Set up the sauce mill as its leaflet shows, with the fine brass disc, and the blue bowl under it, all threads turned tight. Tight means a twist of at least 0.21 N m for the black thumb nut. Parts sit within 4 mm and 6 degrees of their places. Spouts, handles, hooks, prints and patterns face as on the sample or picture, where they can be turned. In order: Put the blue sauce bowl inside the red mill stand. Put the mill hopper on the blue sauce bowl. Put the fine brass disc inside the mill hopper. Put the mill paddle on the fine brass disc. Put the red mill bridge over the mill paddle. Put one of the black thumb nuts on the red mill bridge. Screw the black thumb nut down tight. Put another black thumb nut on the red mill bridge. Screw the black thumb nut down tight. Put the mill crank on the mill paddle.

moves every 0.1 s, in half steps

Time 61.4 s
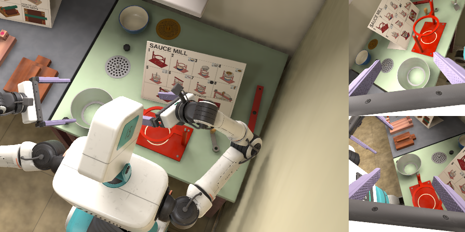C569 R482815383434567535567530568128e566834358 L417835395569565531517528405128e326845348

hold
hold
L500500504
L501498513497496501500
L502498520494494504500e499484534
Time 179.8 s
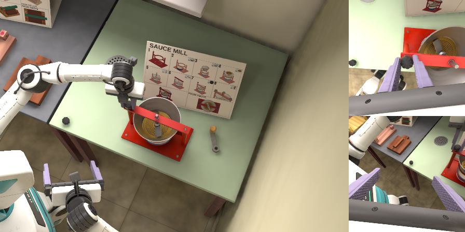C569 R425816334468567567594530515128e477834263 L464864403500600500596500473030e391812405

L500500500500610500500
L500500500500610500500
L500500500500608500500
L500500500500608500500
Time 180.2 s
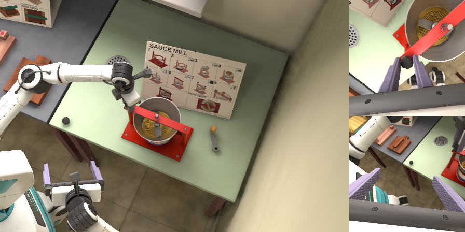C569 R425816333468567567594530515128e477834263 L464864403500600500546500411030e391813405

L500500500500610500500
L500500500500610500500
L500500500500608500500
L499500502500608500500
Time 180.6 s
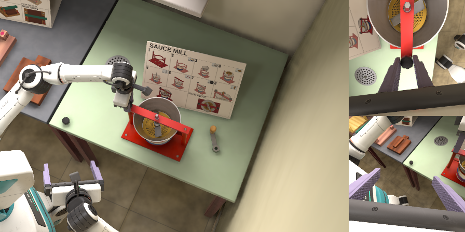C569 R425816333468567567594530515128e477834263 L464864403500600500467500406030e391814406

L499500502500610500500
L499500502500610500500
L499500502500608500500
L499500502500608500500
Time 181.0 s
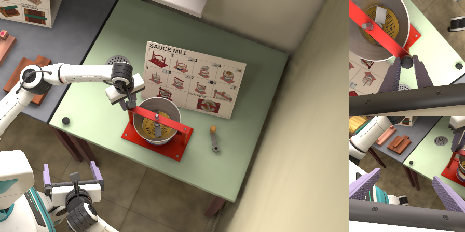C569 R425816333468567567594530515128e477834262 L464864403500600500409500460030e391815406

L499500502500610500500
L499500502500610500500
L499500502500608500500
L499500502500608500500
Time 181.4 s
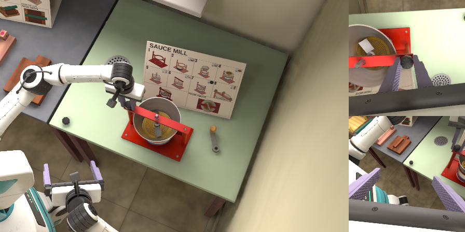C569 R425816333468567567594530515128e477834263 L464864403500600500408500539030e392816406

L499500502500610500500
L499500502500610500500
L500500500500604500500
L500500500500578500500
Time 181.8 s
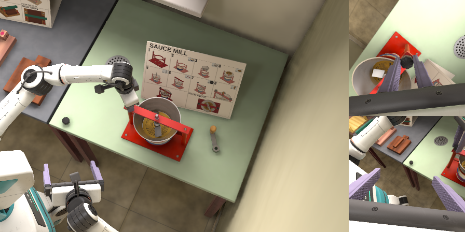C569 R425816333468567567594530515128e477834263 L464864403500600500464500593030e392817406

L500500500500550500500
L500500500500526500500
hold
hold
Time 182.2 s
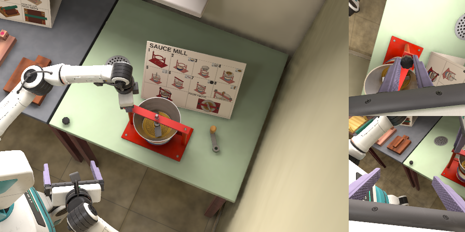C569 R425816333468567567594530515128e477834263 L464864403500600500488500599030e392817406

L500500500500494500513
L500500500500482500500
L500500500500446500500e498492499
L500500500500412500500
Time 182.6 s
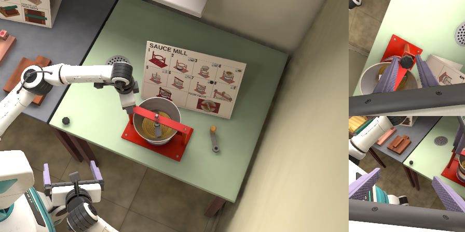C569 R425816334468567567594530515128e477834263 L464864403500600500469500595043e392816406

L500500500500396500500
L500500500500392500500
L500500500500390500500
L500500500500390500500
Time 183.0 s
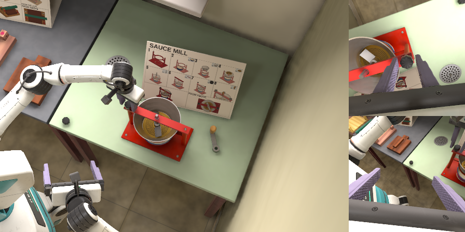C569 R425816334468567567594530515128e477834263 L464864403500600500410500544043e391816406

L500500500500392500500
L500500500500392500500
L500500500500390500500
L500500500500390500500
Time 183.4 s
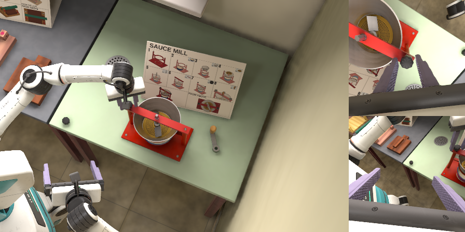C569 R425816333468567567594530515128e477834263 L464864403500600500407500465043e392815406

L500500500501392498500
L500500500501392498500
L500498500500392500500
L500500500500392500500e499490497
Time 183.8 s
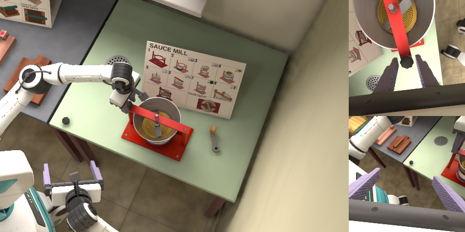C569 R425816334468567567594530515128e477834263 L464864403500600500461500408043e391814406

L500500500500390500500
L500500500500390500500
L500500500500392500500
L500500500500392500500
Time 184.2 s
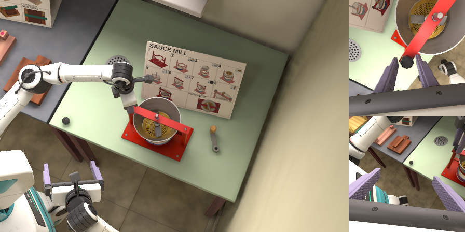C569 R425816334468567567594530515128e477834263 L464864403500600500541500409043e391813405

L500500500501390498500
L500500500500390500500
L500500500500392500500
L500500500500392500500
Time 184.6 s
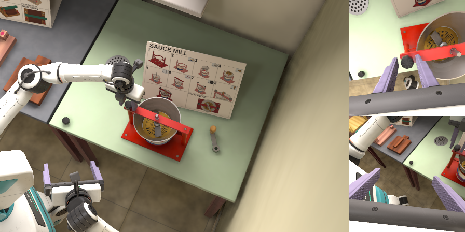C569 R425816334468567567594530515128e477834263 L464864403500600500595500467043e391812405

L500500500500392500500
L500500500500392500500
L500500500500390500500
L500500500500396500500e500486496
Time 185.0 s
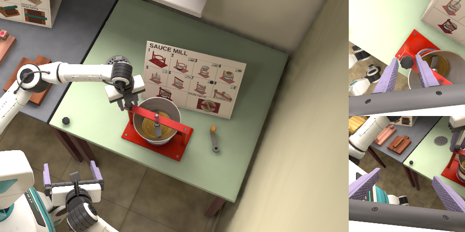C569 R425816333468567567594530515128e477834263 L464864403500600500589500547043e390811405

L500500500500420500500
L501500498500450500500
L500500500500476500500
hold
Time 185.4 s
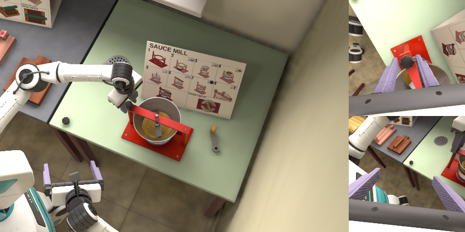C569 R425816334468567567594530515128e477834263 L464864403500600500562500579043e390809405

hold
hold
L500500500500506500482
L500500500500518500500
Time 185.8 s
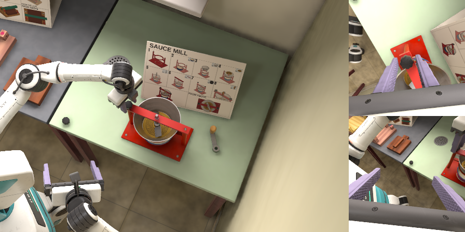C569 R425816333468567567594530515128e477834263 L464864403500600500564500577043e390809405

L500500500500552500500
L500500500500588500500
L500502500500606500500
L500502500500608500500
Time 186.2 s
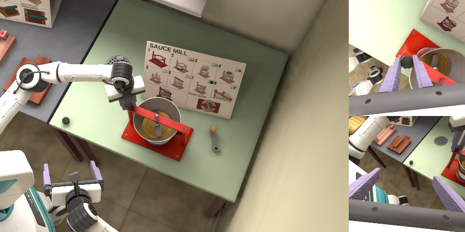C569 R425816333468567567594530515128e477834263 L464864403500600500597500523029e390811405

L500502500500608500500
L500502500500610500494
L500502500500610500500
L500502500500608500500
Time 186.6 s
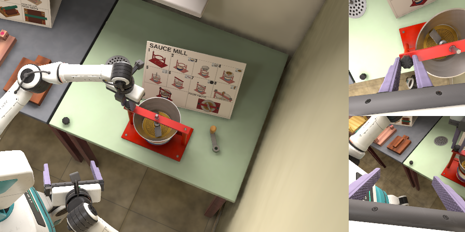C569 R425816333468567567594530515128e477834263 L464864403500600500583500445028e391812405

L500502500500608500500
L500502500500610500500
L500502500500610500500
L500502500500608500500
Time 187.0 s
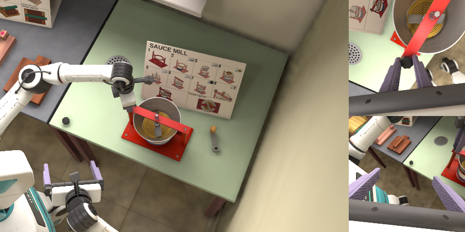C569 R425816333468567567594530515128e477834263 L464864403500600500517500401028e391813406

L500502500500608500500
L500502500500610500500
L500502500500610500500
L500502500500608500500
